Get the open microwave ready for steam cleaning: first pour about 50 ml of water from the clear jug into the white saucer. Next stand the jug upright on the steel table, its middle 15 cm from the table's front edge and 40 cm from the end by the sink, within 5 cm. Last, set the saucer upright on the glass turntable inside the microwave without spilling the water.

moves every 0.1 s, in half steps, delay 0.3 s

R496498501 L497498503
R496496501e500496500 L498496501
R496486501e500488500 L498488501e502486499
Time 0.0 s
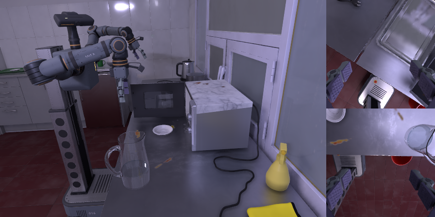C522 R456570466500600500502500400106e378533450 L458555665541590516558488420106e363501694

R497474500e500474500 L497474500e502474499
R497460500e500460500 L496460501e501462502
R497446500e498438501 L496446501e499446496
R496434501e494410505 L497434503e495430488
R496428501e492398506 L497430503e494422484
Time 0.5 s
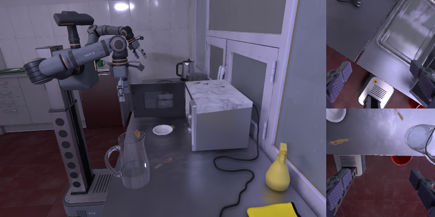C522 R456568466500600500502500400106e378530450 L458553665541590516558488420106e363498694

R496432501e494412505 L497434503e495428488
R497442500e498436501 L497442500e500442497
R498442501e500440500 L498442501e502442499
R498442501e500442500 L498442501e502442499
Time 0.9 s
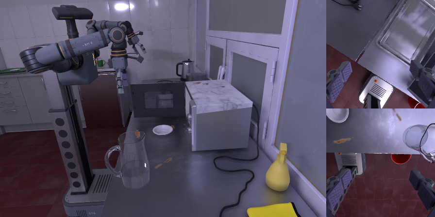C522 R455558466500600500502500400106e377515451 L458543665540590516558488420106e362487692

R498442501e500444500 L498444501e503444500
R496440501e500440500 L496442501e502442499
R496440501e500440500 L496442501e502442499
R496440501e500440500 L496440501e500440497
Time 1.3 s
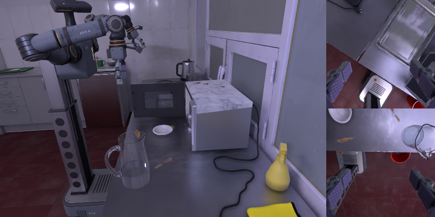C522 R456548466500600500502500400106e377506451 L458533665540590516558488420106e362477692

R496442501e500440500 L498440501e500440497
R497444500e500446500 L498444501e503444500
R497442500e500442500 L498442501e502442499
R497444500e502446499 L496444501e501444502
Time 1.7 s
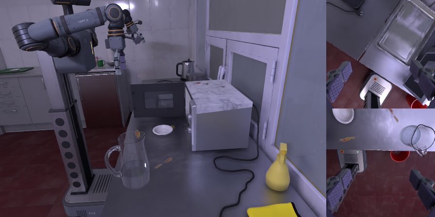C522 R456539466500600500502500400106e377497451 L458524665540590516558488420106e362468692

R496442501e500444500 L496444501e501444502
R496448501e503458497 L496448501e504450505
R496456501e508484494 L497458503e508462512
R496470501e506496495 L497470503e506474510
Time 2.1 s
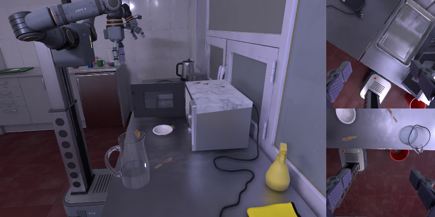C522 R456530466500600500502500400106e377488451 L458515665540590516558488420106e362459693

hold
L498494501
hold
hold
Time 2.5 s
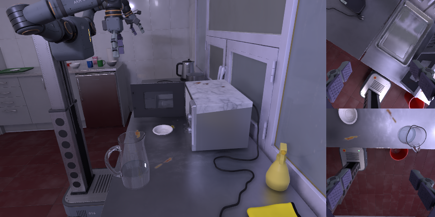C522 R456523466500600500502500400106e378486450 L458508665540590516558488420106e363454694

hold
R497500500
R505512496499508498500
R518540484499520496500e509530498
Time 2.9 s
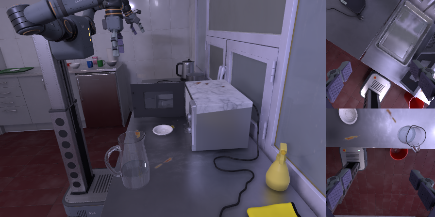C522 R456523466500600500502500400106e378486450 L458508665540590516558488420106e363454694

R536578472498540491500e517566496
R549624456498560488500e524600498
R554668443497578487500e521618506
R545708436494592487500
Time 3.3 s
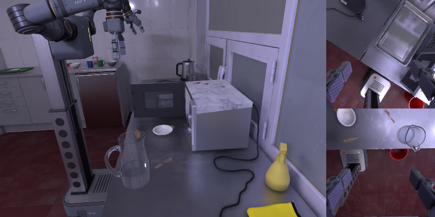C522 R458528464502600500493500400106e379489450 L458508666541590516558488420106e363454694

R525740434490602488500
R495762436487606488500
R462768446482604489500
R430758457479596491500
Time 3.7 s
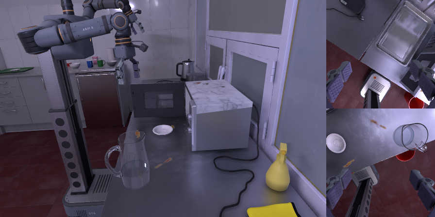C522 R467559454506600495448499415106e382509451 L458508665540590516558488420106e363454694

R409732473479584494500
R402696486480568496500
R411650494485552497500
R433600502489534496500
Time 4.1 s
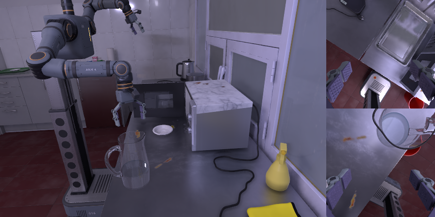C522 R459602446504598483410496456106e376533459 L458508665540590516558488420106e363454694

R460554502493518498500
hold
hold
hold
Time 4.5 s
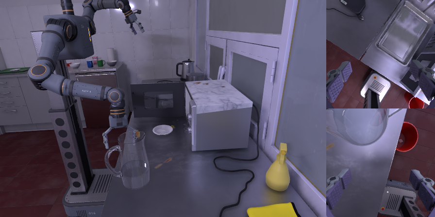C522 R447622445501597476402496478106e369542466 L458508665541590516558488420106e363454694

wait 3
R497496500
R496496501
hold
hold
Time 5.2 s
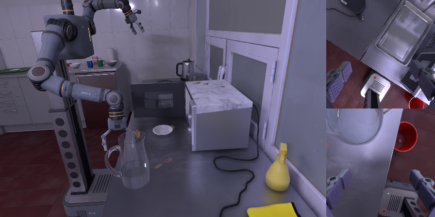C522 R447623445501597475402495479106e369542466 L458508665540590516558488420106e363453694

hold
R491494502496500498475
R482492500492502496460
R462490493482506494460
R445490484475512489460
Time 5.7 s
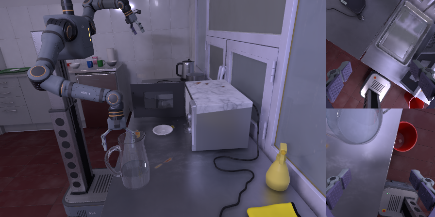C522 R446623446501597475402495479106e369542466 L458508665540590516558488420106e363453694

R434490469473520486460
R437492457474526482460
R448490445476528478467
R461490439479530476500
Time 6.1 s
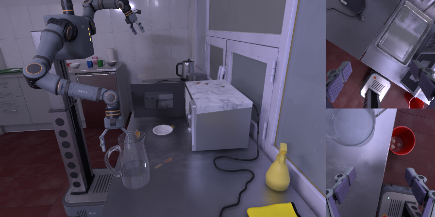C522 R440622444503594465401497484079e363535462 L458508665540590516558488420106e363454694

R476486434481528471500
R490482435484528469500
R502478438488524468500
R512476446491522468500
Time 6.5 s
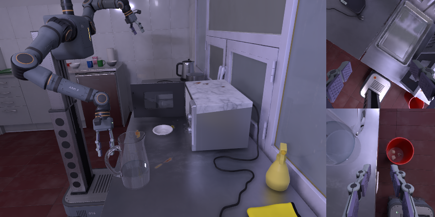C522 R432620435508587452400509499039e361524456 L458508665541590516558488420106e363453694

R513478460494516474500
R512482474497510481500
R507488486
R503492495499502496500
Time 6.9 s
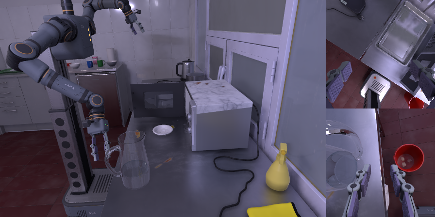C522 R433617425516582445404527512039e364515452 L458508665541590516558488420106e363453694

hold
hold
R496498501
hold
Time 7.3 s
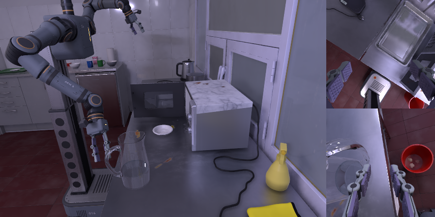C522 R435616422519580444406532514039e365513452 L458508665540590516558488420106e363453694

hold
R498494501e498498501 L497494503
R498482501e498486501 L497484503e501486502
R498470501e498474501 L497470503e501474502
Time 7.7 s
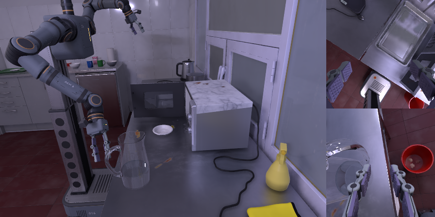C522 R434616422519580443407533514039e365513452 L458508665541590516558488420106e363453694

R498464501e498468501 L496466501e501468502
R497474500e498478501 L496474501e501474502
Re498490501
R497494500 L498496501
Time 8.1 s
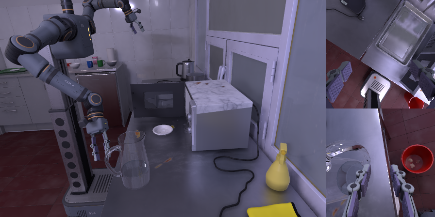C522 R435613422519580443407532514039e365510452 L458505665540590516558488420106e363450694

hold
hold
hold
hold
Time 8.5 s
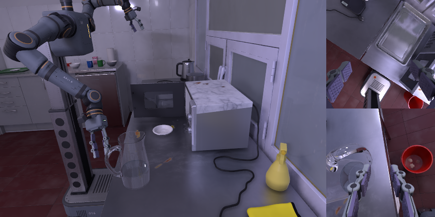C522 R434611422519580443407533514039e365508452 L458503665541590516558488420106e363448694

R500500500500496500500
R503502495500492500500
R507506486500482500500
R513510478500472500500
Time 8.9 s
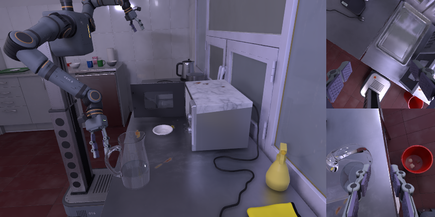C522 R434611422519580443406532514039e366508452 L458503665540590516558488420106e362448694

R516514473500462500500
R521518469499458498500
R521518466500454497500
R524520464502454499500
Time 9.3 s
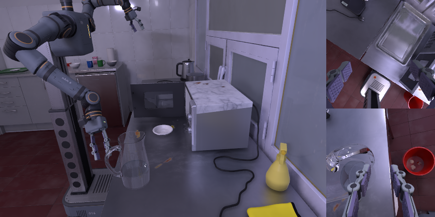C522 R437613419526580447405532502039e365509452 L458503665540590516558488420106e363448694

R523520462500456500500
R526518462500460500500
R523514468499470498500
R517508477499478498490
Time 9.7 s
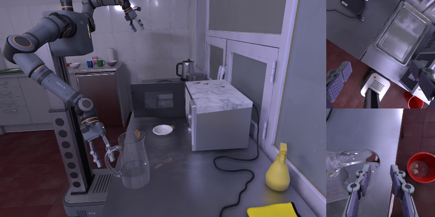C522 R440616413539581455408532478039e362513454 L458503665540590516558488420106e363448694

R512504490
R509500498
hold
hold
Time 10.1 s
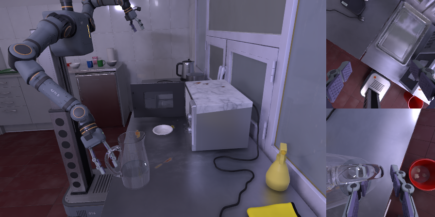C522 R444619409545580461412532465039e362520456 L458503665540590516558488420106e363448694

R500498503
R500498503500500500471
hold
hold
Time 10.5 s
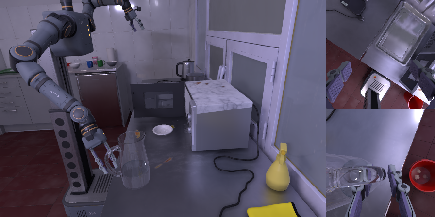C522 R445619409545580461412532464029e362521457 L458503665540590516558488420106e363448694

R498496501500500497500
hold
hold
R500494503
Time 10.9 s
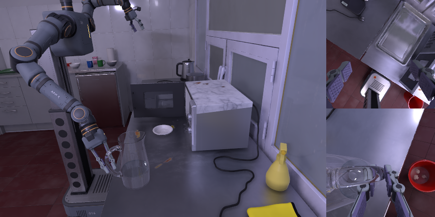C522 R445619409544581461412531464016e362521457 L458503665540590516558488420106e363448694

R500492503
R500486503503500495500
R500478503
R500468503504502492500
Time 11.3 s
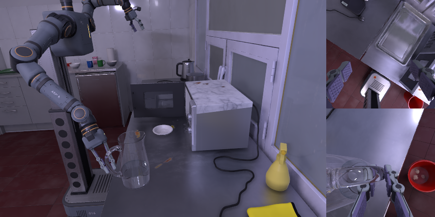C522 R445619409544581461412530464016e362521457 L458503665540590516558488420106e362448694

R500460506
R498460507
R498468507
R498474507505500493500
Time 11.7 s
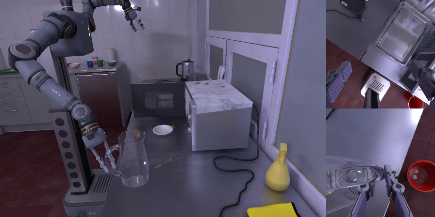C522 R445616408544581460412531465016e363516454 L458503664540590516558488420106e362449694

R498482504
hold
L494500505
R500492503504500492500
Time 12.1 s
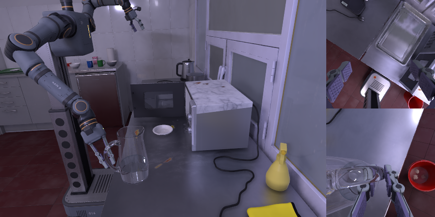C522 R444613409544581461412531465016e366508452 L458503665540590516558488420106e362449694

hold
hold
R500492503505500490500
R500492503505500488500
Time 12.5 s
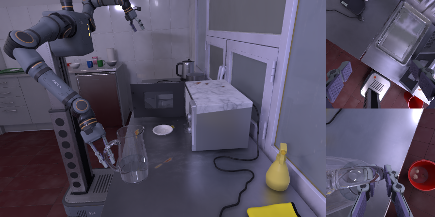C522 R444613409544581461412531465016e366507451 L458503665540590516558488420106e362449694

hold
hold
hold
hold
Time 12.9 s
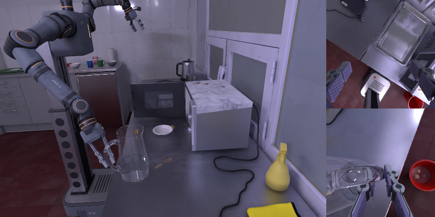C522 R444613409546580461413534465016e366507451 L458503665540590516558488420106e362449694

R505492512504498492500
R511490525502496493500
R523486549500490497500
R537480571498484501500
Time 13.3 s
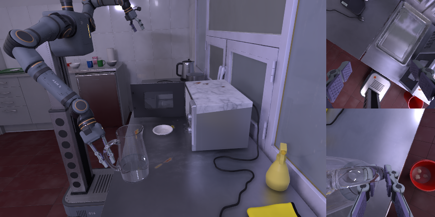C522 R444613409546580461413533465016e366507451 L458503665540590516558488420106e362449694

R550474596495476507500
R560466611491472511500
R563462617485468513500
R563458614482468516500
